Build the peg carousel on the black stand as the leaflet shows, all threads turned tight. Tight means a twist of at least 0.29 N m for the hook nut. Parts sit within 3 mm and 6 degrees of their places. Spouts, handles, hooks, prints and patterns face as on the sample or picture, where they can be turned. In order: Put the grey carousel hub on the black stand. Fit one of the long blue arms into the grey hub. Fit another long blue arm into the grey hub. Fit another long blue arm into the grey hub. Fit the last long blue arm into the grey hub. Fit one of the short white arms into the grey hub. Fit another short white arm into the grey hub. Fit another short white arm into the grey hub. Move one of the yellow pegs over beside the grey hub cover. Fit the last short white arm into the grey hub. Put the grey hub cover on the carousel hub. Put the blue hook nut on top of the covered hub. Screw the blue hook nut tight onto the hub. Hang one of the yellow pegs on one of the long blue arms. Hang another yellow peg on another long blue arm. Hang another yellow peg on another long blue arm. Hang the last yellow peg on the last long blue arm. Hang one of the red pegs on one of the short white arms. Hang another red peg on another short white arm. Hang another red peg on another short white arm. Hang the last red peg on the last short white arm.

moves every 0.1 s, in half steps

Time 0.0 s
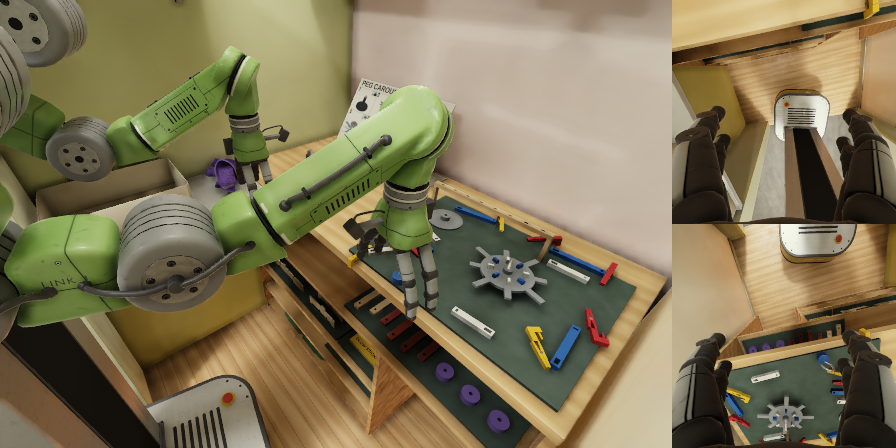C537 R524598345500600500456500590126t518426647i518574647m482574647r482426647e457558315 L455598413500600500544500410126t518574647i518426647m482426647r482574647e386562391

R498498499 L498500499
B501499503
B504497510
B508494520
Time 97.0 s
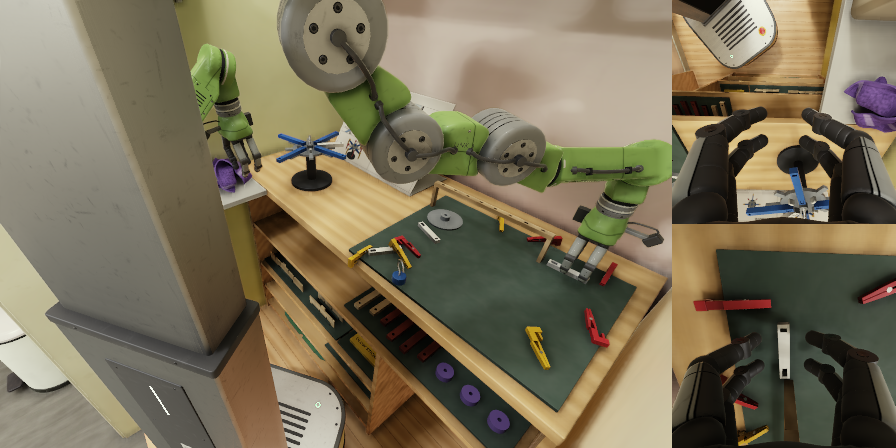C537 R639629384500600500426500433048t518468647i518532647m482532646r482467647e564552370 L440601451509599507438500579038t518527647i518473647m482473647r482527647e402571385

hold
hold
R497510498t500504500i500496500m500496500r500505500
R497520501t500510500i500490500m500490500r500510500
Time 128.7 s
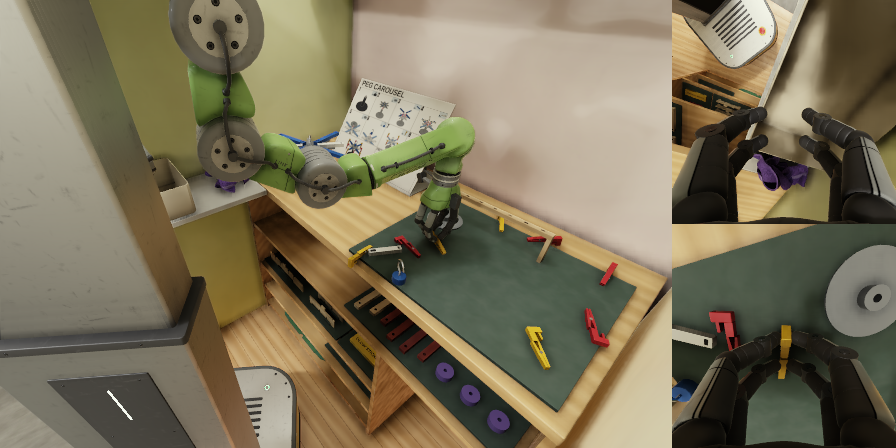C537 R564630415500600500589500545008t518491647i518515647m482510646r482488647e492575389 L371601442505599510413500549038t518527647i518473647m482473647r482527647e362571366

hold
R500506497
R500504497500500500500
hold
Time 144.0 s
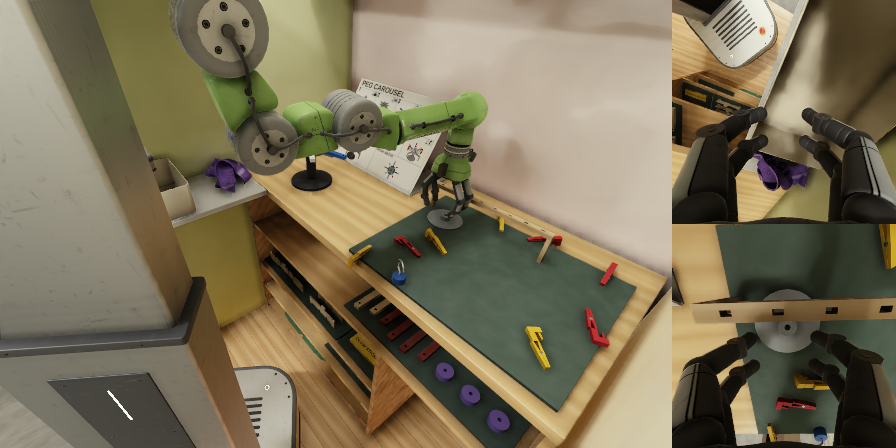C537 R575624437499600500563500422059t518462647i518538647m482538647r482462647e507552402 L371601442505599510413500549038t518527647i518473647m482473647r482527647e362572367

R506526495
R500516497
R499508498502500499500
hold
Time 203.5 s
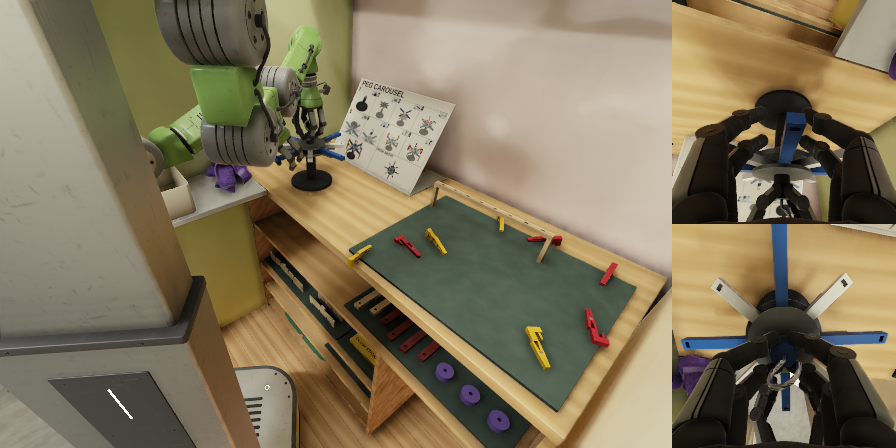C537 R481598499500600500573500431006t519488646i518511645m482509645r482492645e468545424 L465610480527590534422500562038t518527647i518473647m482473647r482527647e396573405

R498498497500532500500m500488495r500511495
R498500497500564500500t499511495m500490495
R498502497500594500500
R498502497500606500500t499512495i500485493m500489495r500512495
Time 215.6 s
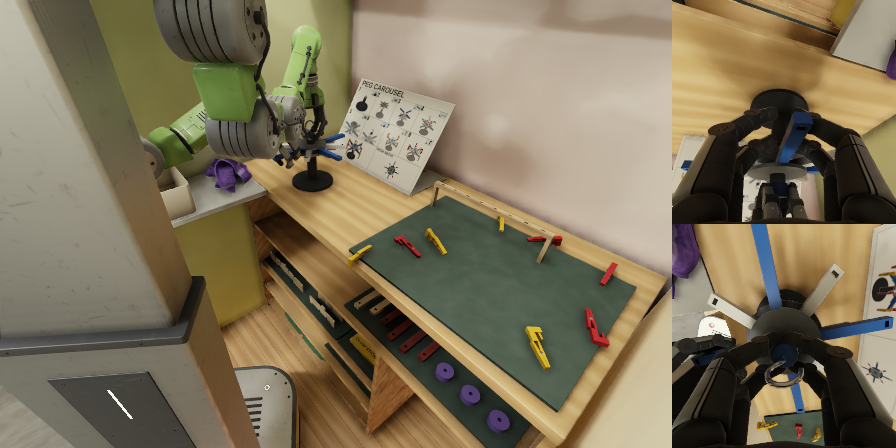C537 R481598499500600499586501551002t519489646i518508645m482512647r482494644e469560428 L464610481527590535422499562014t518515647i518485646m482485647r482517647e396573405

Lt500496498r500484494
Lr500484494
Lr500484494
Ri500501501r500496502 Lt500501499i500497500m500497500r500487494
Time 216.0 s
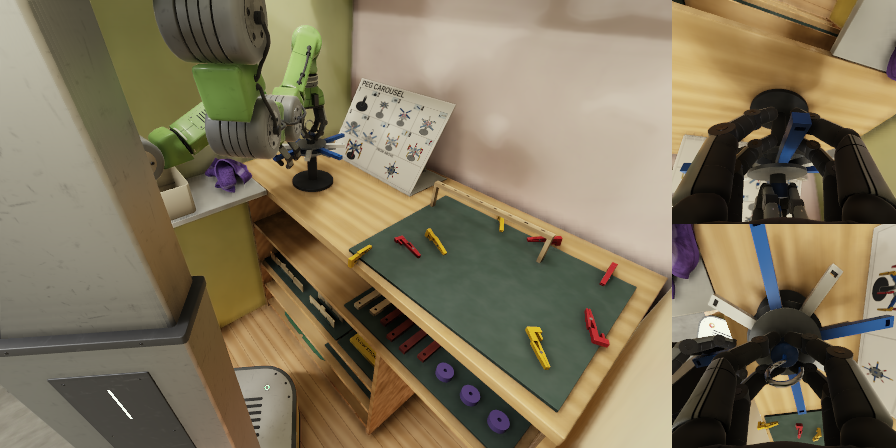C537 R481598499500600499587501550003t519489647i518508645m482512647r482495644e469560428 L464610481527590535422499562012t518514646i518485646m482485647r482516647e396573405

R493500500t500497500i500505501m500502499r500493502 L499498496t500508500i500491500m500492500r500493495
R493500500503506500500t500491500i500511501m500508500r500486503 L496498498t500514500i500488500m500488500r500499495
Rt500488500i500515501m500511500r500482503 Lt500513501r500501496
Rt500490500i500516501m500511500r500480503 Lt500507501m500494500r500502497
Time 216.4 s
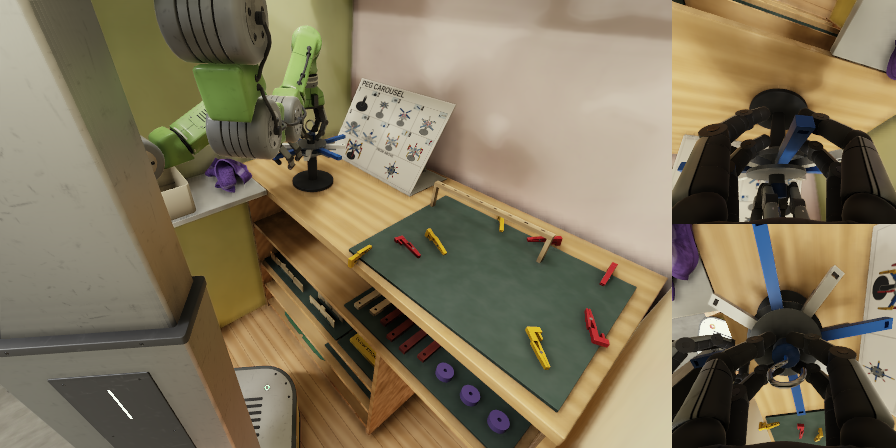C537 R481598499499600499587501549014t519482647i518512645m482517647r482490644e469561428 L464610481527590534422500562034t518526646i518475646m482475647r482518644e396573405

R494498499502504499500i500515502r500481503 Lr500502499
R496494498502502499500i500506501m500505500r500493501 Lr500508502
R498488497i500501500m500502500r500499500 Lr500508503
R500478497 Lr500507503
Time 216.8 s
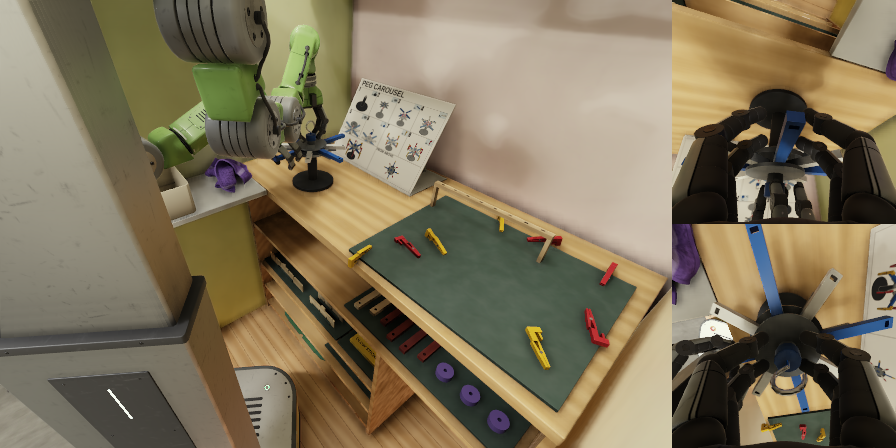C537 R480597500500600500588500548033t519476647i518525647m482525647r482474647e468561428 L464610481527590534422500562039t518527647i518473646m482473647r482523645e396573405

R502464496m500499500
R502454496i500499500
R499450496r500501500
R499450496
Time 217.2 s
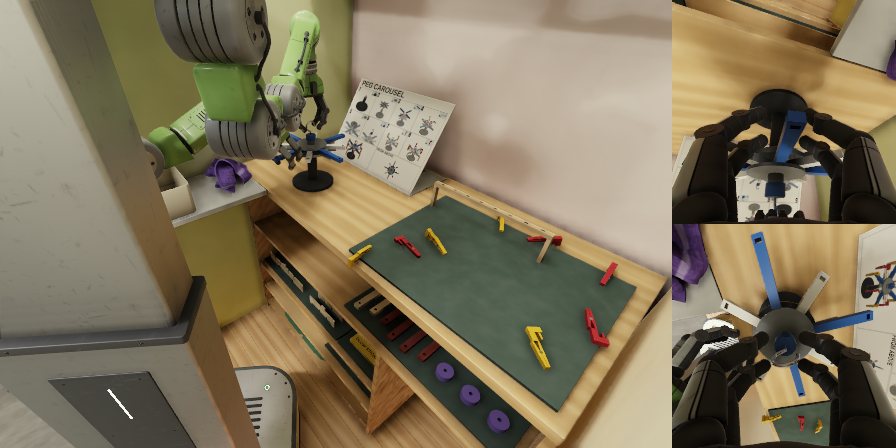C537 R481588499500600500588500548032t519476647i518524647m482524646r482475647e469554428 L464610481527590534422500562039t518527647i518473646m482473647r482527646e396573405

R500458497
R500466497
R499482496
hold
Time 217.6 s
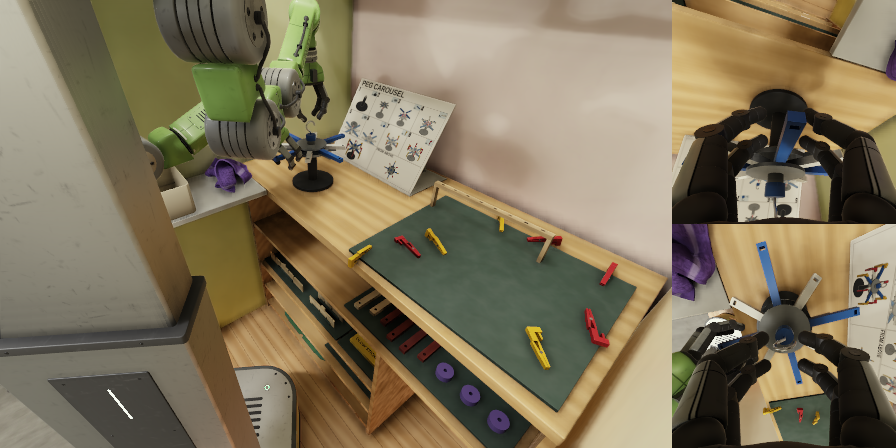C537 R481581499500600500588500548032t519476647i518524647m482524646r482476647e469547428 L464610481527590534422500562039t518527647i518473646m482473647r482527646e396573405

R498498497
hold
hold
R498496497
R499492496 L498494497
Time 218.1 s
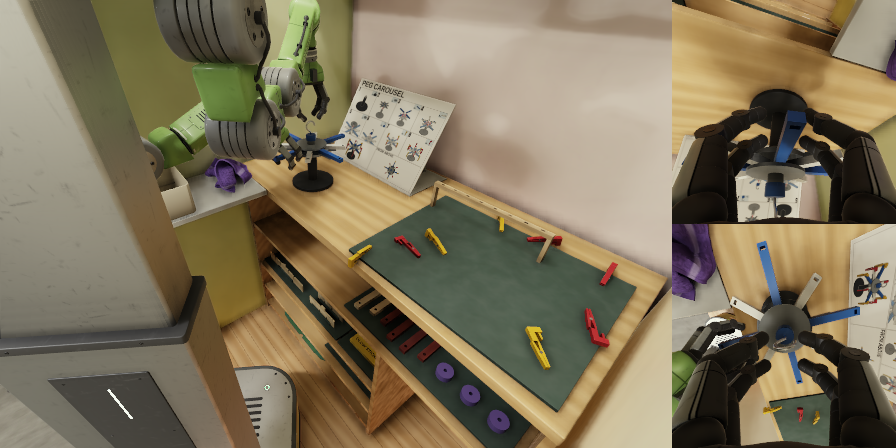C537 R481581499500600500588500548032t519476647i518524647m482524646r482476647e469547428 L464610481527590534422500562039t518527647i518473646m482473647r482527646e396573405

R510484487 L498478497
R527478472 L498458497
R548480451 L492438496
R568486431500502500500 L480426490
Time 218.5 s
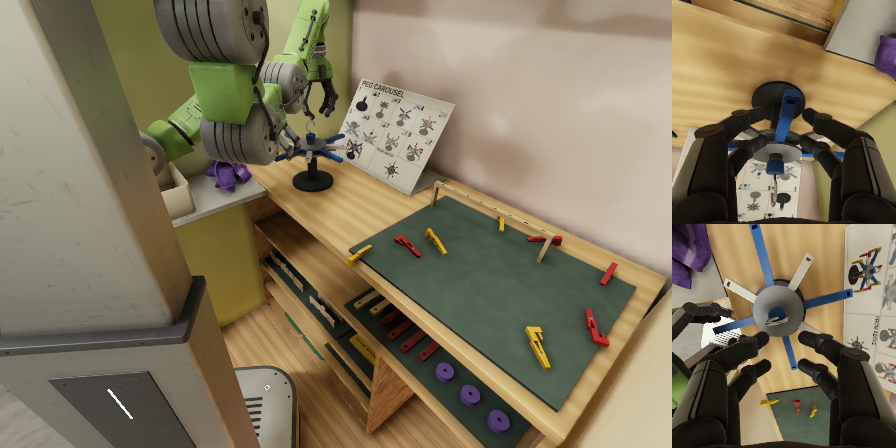C537 R489577492500600501588500547032t519476647i518524647m482524646r482476647e471543423 L463600481527590534422500562039t518527647i518473646m482473647r482527646e396571406

R583502420499504498500 L454432475
R589520415499504498500 L424450462500502503500
R591532414499504498500 L398468454495508506500
R591538414499504498500 L384480450490512507500
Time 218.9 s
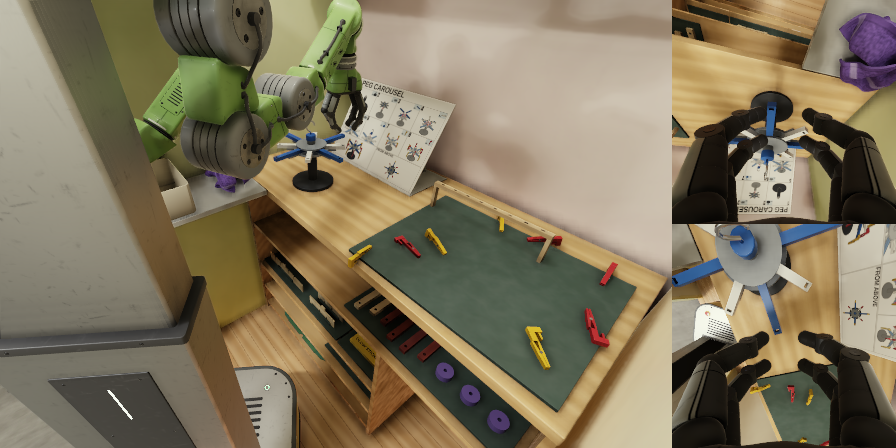C537 R509582474500600501589500545032t519476647i518524647m482524646r482476647e476547410 L446590472527591532424499566039t518527647i518473646m482473647r482527646e389572402

R589542415499504498500 L377488447487514510500
R589542415499504498500 L379494446487516512500
R588542414499504498500 L381498445486516515500
R585544413499504498500 L381500445486516515500
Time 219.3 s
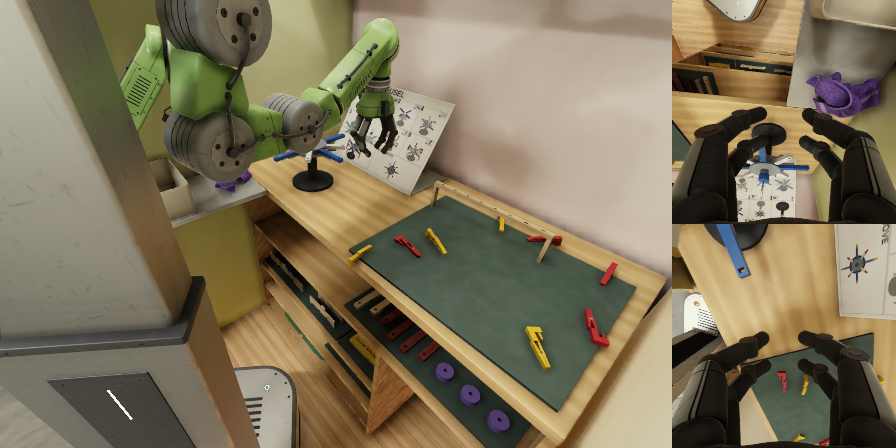C537 R529592456500600501591500542032t519476647i518524647m482524646r482476647e480554401 L420588460522595521433500574039t518527647i518473646m482473647r482527646e376572393

R584546412499506498500 L378500444486516515500
R581544411 L378500444488516517500
R580546410499504498500 L378502444488518517500
R577548409499504498500 L378506444489518516500
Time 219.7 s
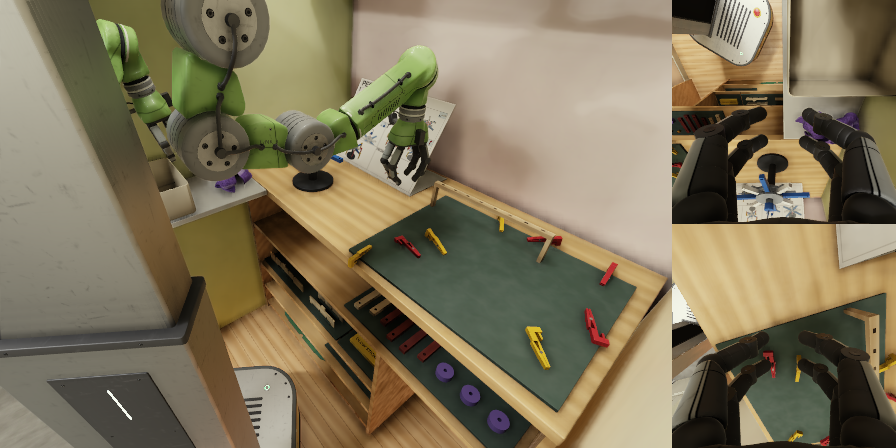C537 R547602436500600500592500539032t519476647i518524647m482524646r482476647e485560395 L393588448515598511443499582039t518527647i518473646m482473647r482527646e365565379

R575552411499504498500 L379510443489516516500
R573556415499504498500e526512478 L383516445489514516500e487480440
R560558427499504498500e521508482 L397526453492512513500
R543558445 L416534461494508509500
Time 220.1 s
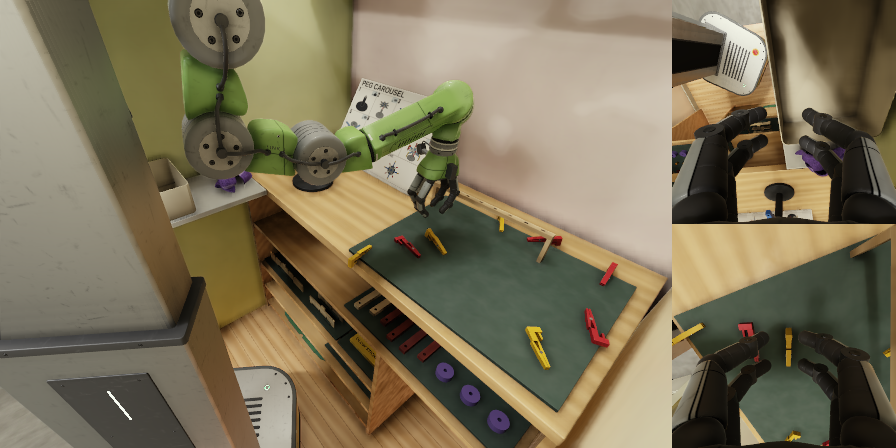C537 R561615419499600500593501536032t519476647i518524647m482524646r482476647e491564391 L370592438507600505451499587039t518527647i518473646m482473647r482527646e362561366

R528550467 L442538473495504506500
R514538485 L466536485
R504528495 L484530492
R500516497 L492522496
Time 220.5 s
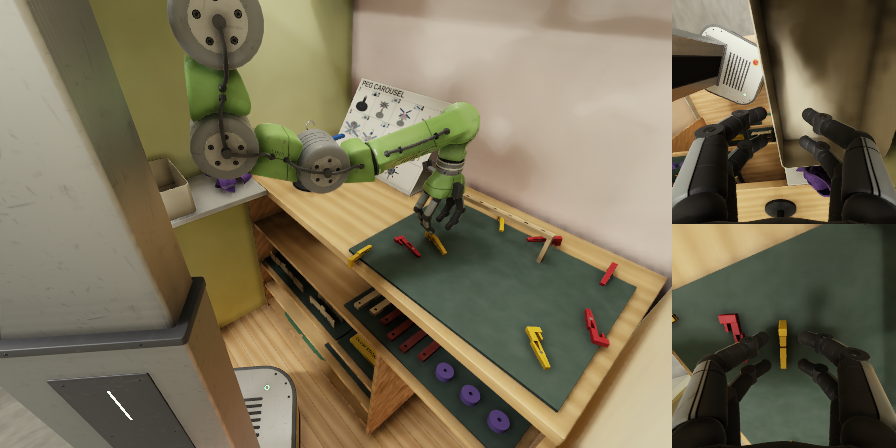C537 R564623416499600500593501536032t519476647i518524647m482524646r482476647e493567390 L364599435505600503452500588039t518527647i518473646m482473647r482527646e362564361

R498508497
hold
R499498498
hold
hold
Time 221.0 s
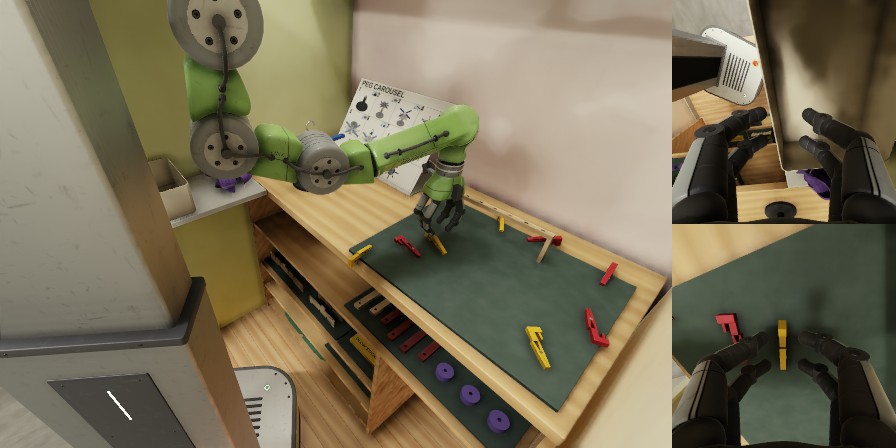C537 R565624415500600500593500536032t519476647i518524647m482524646r482476647e492568389 L364600435505600503452500588039t518527647i518473646m482473647r482527646e362565361

hold
hold
hold
L497502500
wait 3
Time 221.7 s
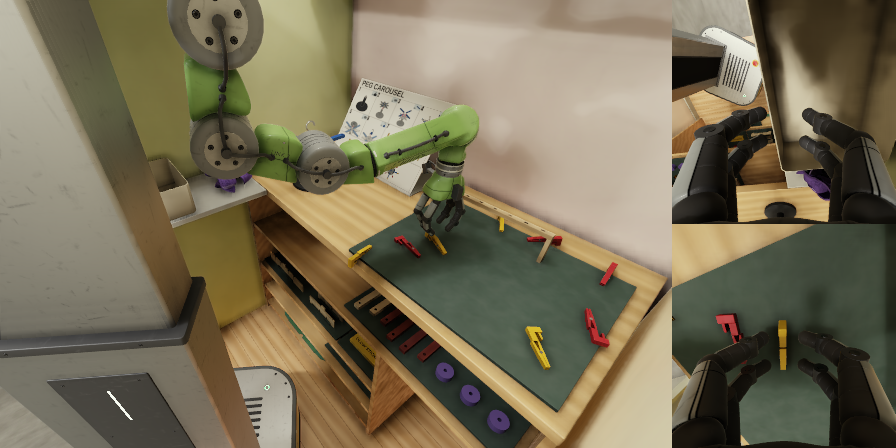C537 R565624415500600500593500536032t519476647i518524647m482524646r482476647e492568389 L364600435505600503452500588039t518527647i518473646m482473647r482527646e362566361

R496516498502502499500t500505500i500495500m500495500r500505500e497520500
R494532499502504499500e496526498
R496532498i500495500r500505500
R499522498t500504499i500494499m500495499r500506499
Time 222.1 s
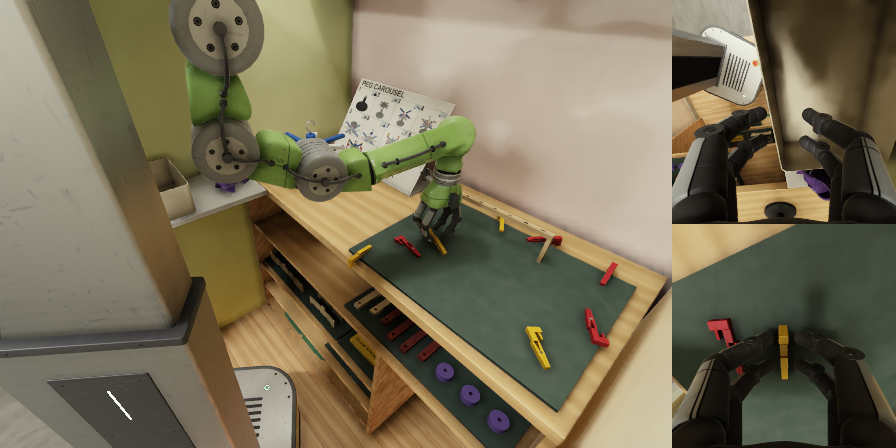C537 R564630415500600500594500534022t519481646i518519647m482520646r482481647e492572389 L364600435505600503452500588039t518527647i518473646m482473647r482527646e362566362

R499514498t500511496i500484494m500485494r500516494
R497506500t500502499i500497499m500497499r500503499
Rt500498501i500503501m500502501r500497501
Rt500494502i500508503m500507503r500492503
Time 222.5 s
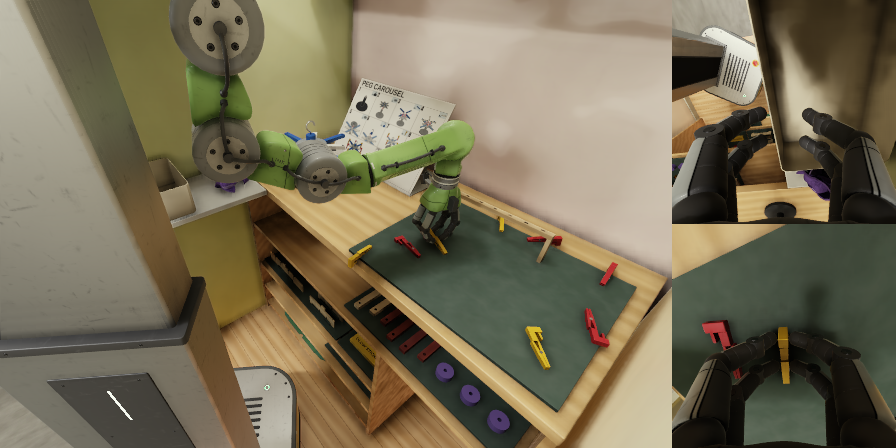C537 R564632416500600500594500534015t519484646i518515646m482515645r482485645e491572389 L364600435505600503452500588039t518527647i518473646m482473647r482527646e362566362

Ri500505502
Rt500499501m500502501r500498501
Rt500502500i500497500m500498500r500503500
Rt500505500i500494500m500495500r500505500
Rt500505500r500506500
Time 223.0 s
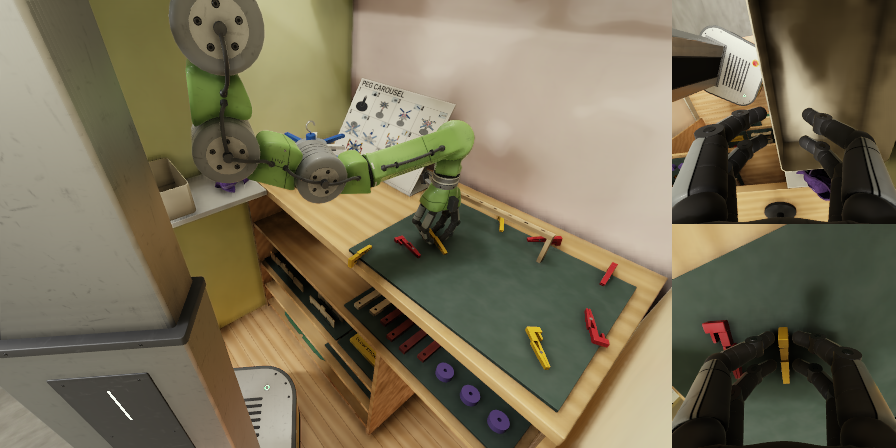C537 R564632416500600500594500535017t519483647i518516647m482517647r482484647e491573389 L364600435505600503452500588039t518527647i518473646m482473647r482527646e362566362

Rt500505500i500494500m500495500r500505500
Rt500505500i500494500m500495500r500505500
Rt500505500i500494500m500495500r500506500
Rt499500500i500499499m500495500r500506500
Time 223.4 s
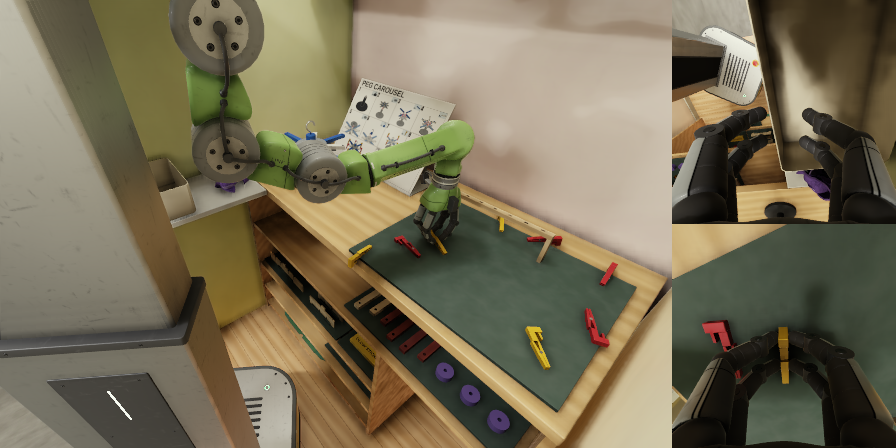C537 R564631416500600500594500535008t519488647i518512648m482512647r482489647e491572389 L364600435505600503452500588039t518527647i518473646m482473647r482527646e362566362

Rt500503498i500495497m500496498r500504498
hold
Rm500497498
Rt500503499i500495499
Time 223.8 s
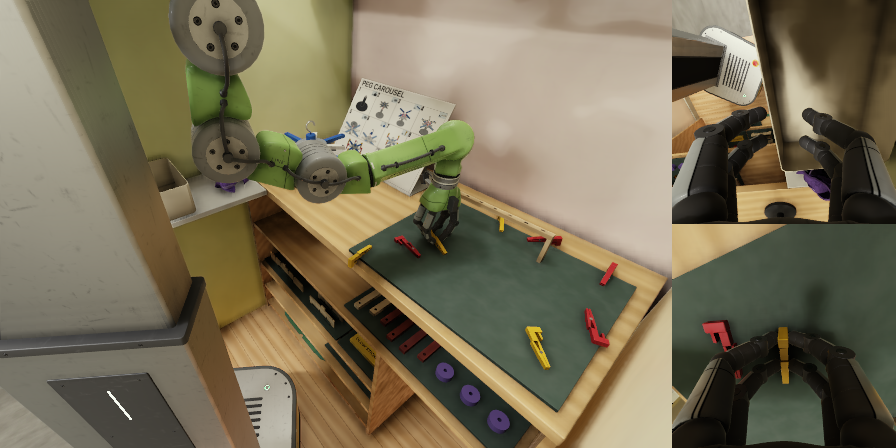C537 R564632416500600500594500535008t519488647i518512647m482512647r482489647e491573389 L364600435505600503452500588039t518527647i518473646m482473647r482527646e362566362

hold
hold
R499494498
R499490498
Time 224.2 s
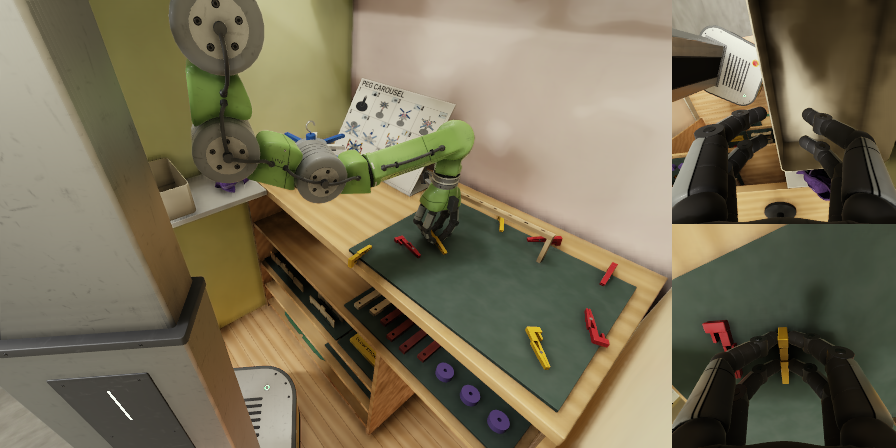C537 R564631416500600500594500535008t519487647i518511647m482512647r482489647e491572389 L364600435505600503452500588039t518527647i518473646m482473647r482527646e362566362

R499488498
R497486500500494500500
R497484500500478500500
R498480501500462500500
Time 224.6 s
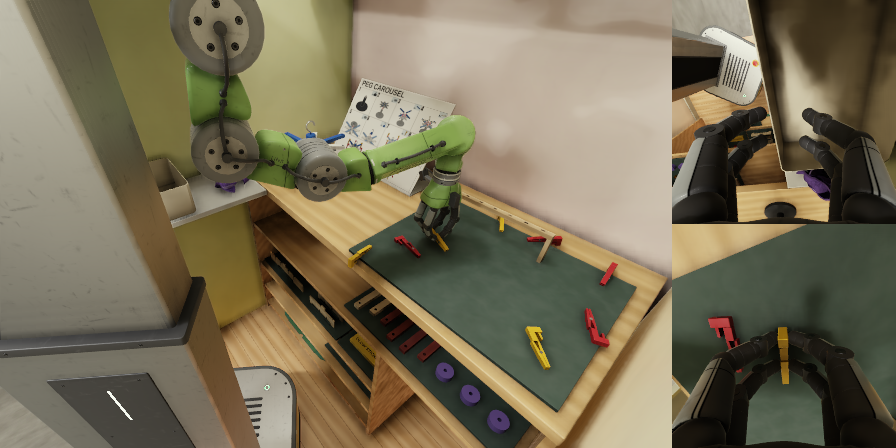C537 R564629416500600500591499541008t519487647i518511647m482512647r482489647e491571389 L364600435505600503452500588039t518527647i518473646m482473647r482527646e362566362

R498480507500442500500
R497480510500426500500
R495482514500418500500
R496484518498416501500
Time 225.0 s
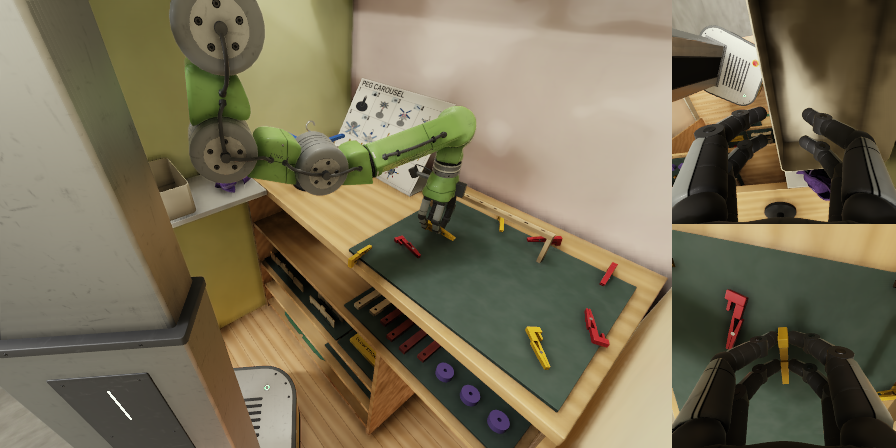C537 R564625418500600501559499581008t519487647i518511647m482512647r482489647e492568390 L364600435505600503452500588039t518527647i518473646m482473647r482527646e362566362

R497484522500414500500
R498484527500414500500
R496486531500416500500
R497486532500416500500
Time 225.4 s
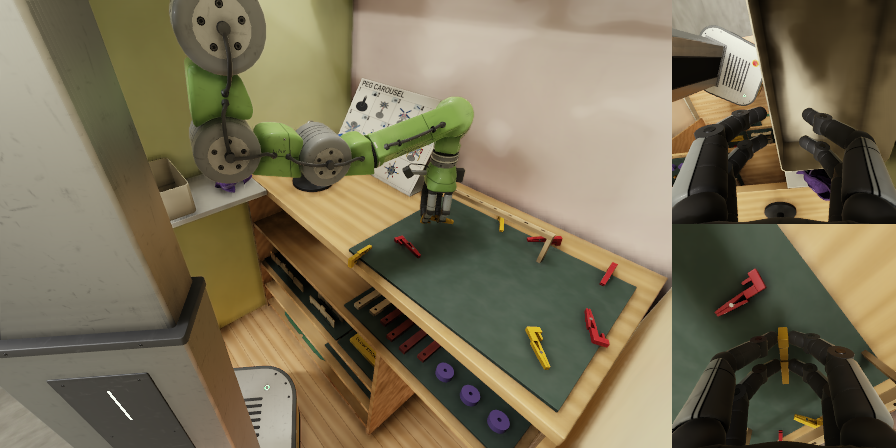C537 R563622424500600500498500600008t519487647i518511647m482512647r482489647e493564393 L364600435505600503452500588039t518527647i518473646m482473647r482527646e362566362

R497486532500418500500
R498486531502424499500
R500488530502440499500
R501492524500460500500
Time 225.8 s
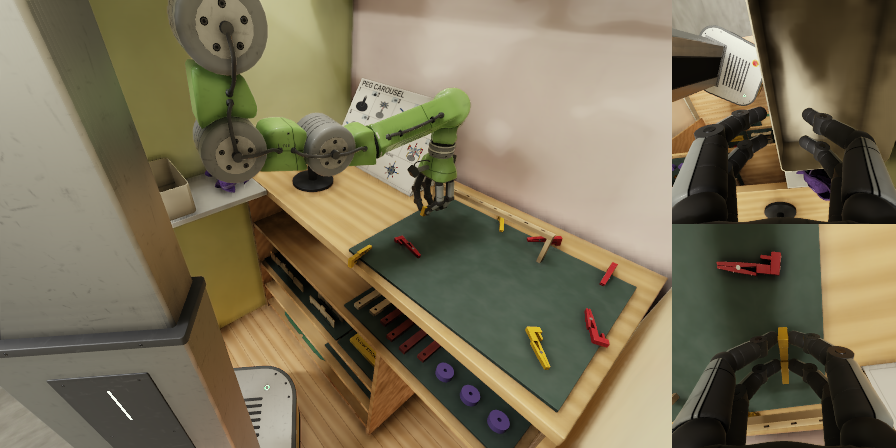C537 R563619431500600500445500584008t519487647i518511647m482512647r482489647e495561396 L364600435505600503452500588039t518527647i518473646m482473647r482527646e362566362

R504492522500478500500
R506492521
R506494515
R510496513
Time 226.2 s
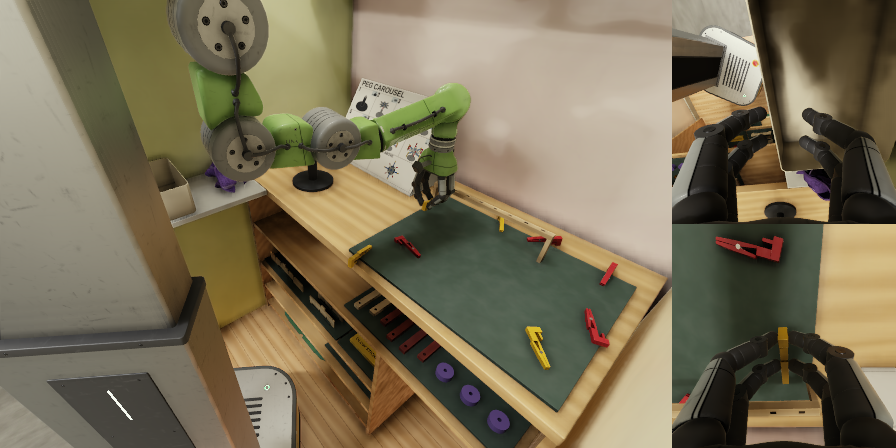C537 R565618436500600500437500578008t519487647i518511647m482512647r482489647e498560398 L364600435505600503452500588039t518527647i518473646m482473647r482527646e362566362

R523498520e525478516
R533494528
R533478528
R527464522
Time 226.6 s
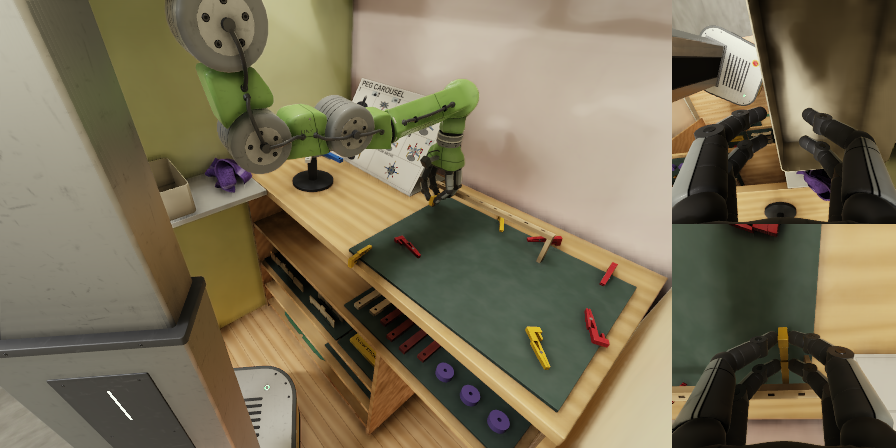C537 R571617441500600500437500578008t519487647i518511647m482512647r482489647e505555403 L364600435505600503452500588039t518527647i518473646m482473647r482527646e362566361

R523452518
R522448516
R524456519
R531464524
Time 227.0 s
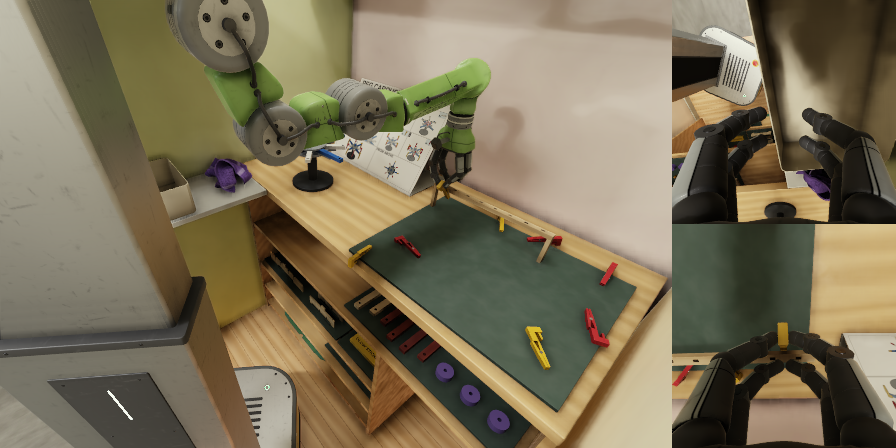C537 R577607446500600500437500578008t519487647i518511647m482509646r482492645e510548407 L364600435505600503452500588039t518527647i518473646m482473647r482527646e362566361

R532476526e535480524
R530486523e531486522
R520492517
R513492510
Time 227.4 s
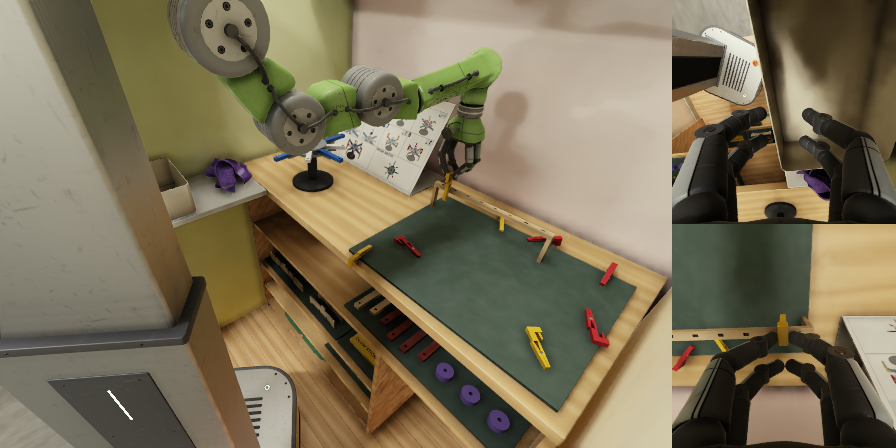C537 R584604451499600500437500578008t519487647i518511647m482509646r482492645e517543412 L364600435505600503452500588039t518527647i518473646m482473647r482527646e362566362

hold
R499496498
R499496498
hold
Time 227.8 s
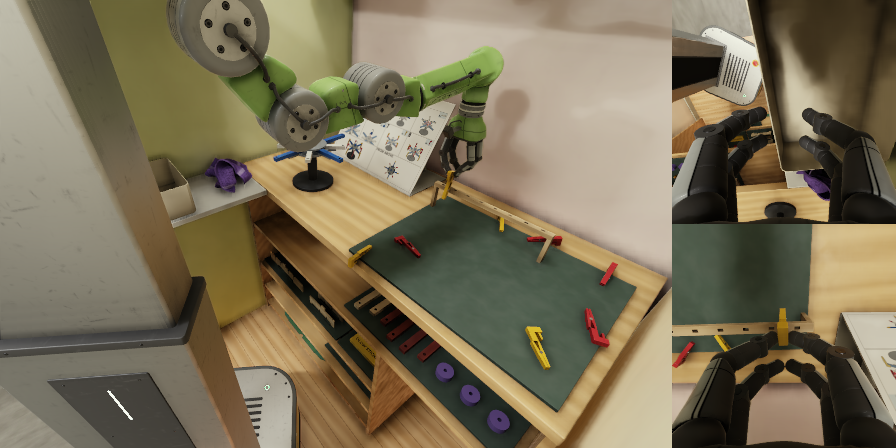C537 R584603452500600500437500578008t519487647i518511647m482509646r482492645e518543412 L364600435505600503452500588039t518527647i518473646m482473647r482527646e362566361

hold
R482498486
R459496476
R431490482500498500500
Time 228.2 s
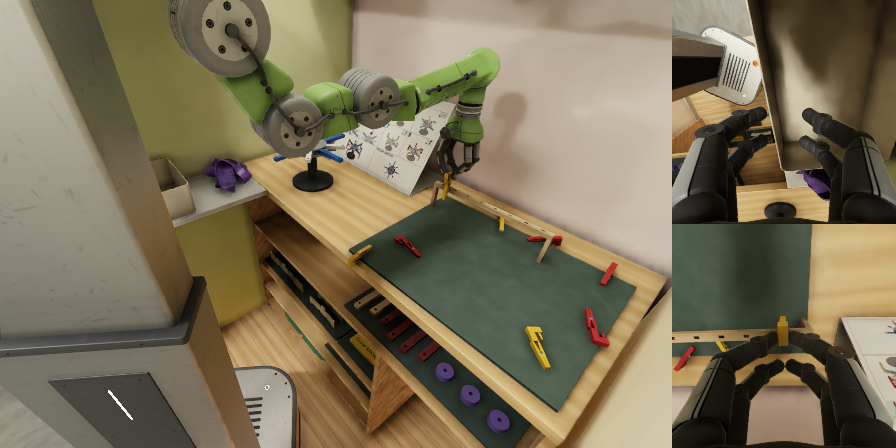C537 R581603450500600500438500578008t519487647i518511647m482509646r482492645e514545410 L364600435505600503452500588039t518527647i518473646m482473647r482527646e362566362

R406480498500496500500
R390470527500488500500
R385464554500478500500
R386462568500466500500
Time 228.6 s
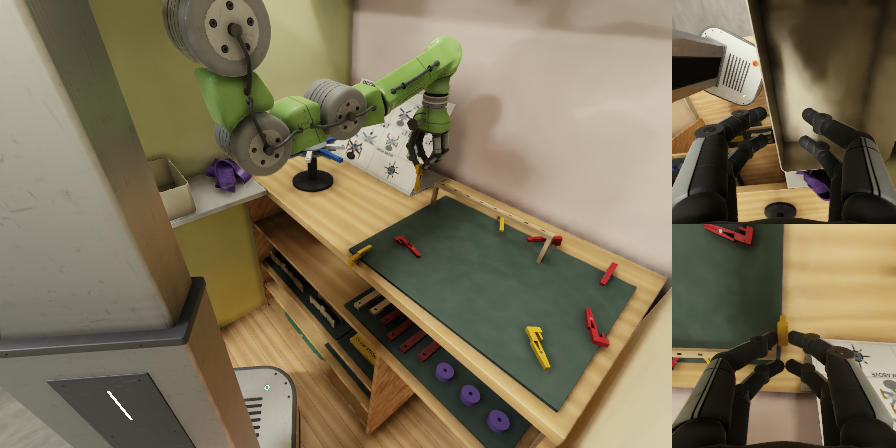C537 R559597455502600501431500572008t519487647i518511647m482509646r482492645e498549408 L364600435505600503452500588039t518527647i518473646m482473647r482527646e362566362

R389460576501458502500
R392460579501454502500
R392460579501452502500
R392458579503452500500
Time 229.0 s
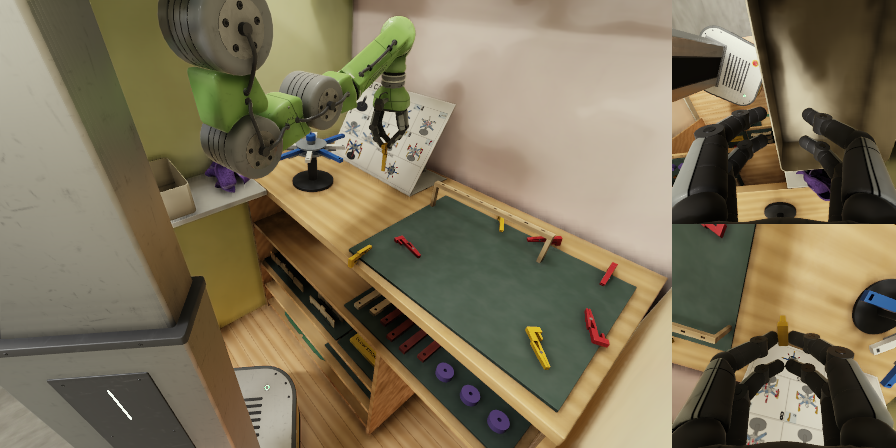C537 R535589472501600502411500545008t519487647i518511647m482509646r482492645e488545412 L364600435505600503452500588039t518527647i518473646m482473647r482527646e362566362

R393458581503452500500
R394462582503452500500
R397464583504452502500
R398470584504452502500
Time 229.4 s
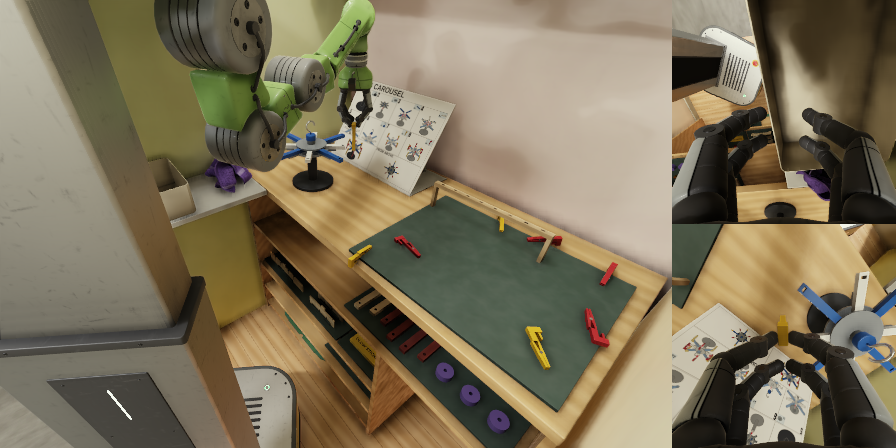C537 R512581491501600504401500510008t519487647i518511647m482509646r482492645e481540421 L364600435505600503452500588039t518527647i518473646m482473647r482527646e362566361

R398476587504452502500
R396482588504454502500
R397490590504454502500
R399500589504452502500
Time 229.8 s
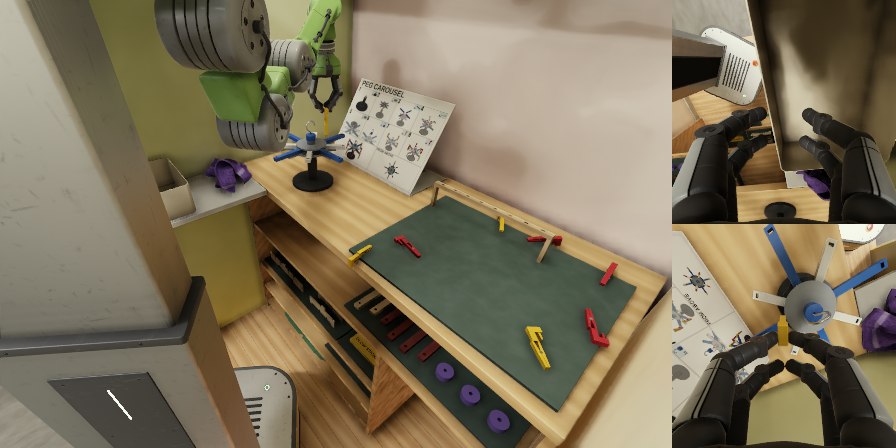C537 R490578511498600505403499474008t519487647i518511647m482509646r482492645e474535435 L364600435505600503452500588039t518527647i518473646m482473647r482527646e362566361

R398510587506452501500
R396524581506454501500
R397538573504458502500
R408552554504468502500
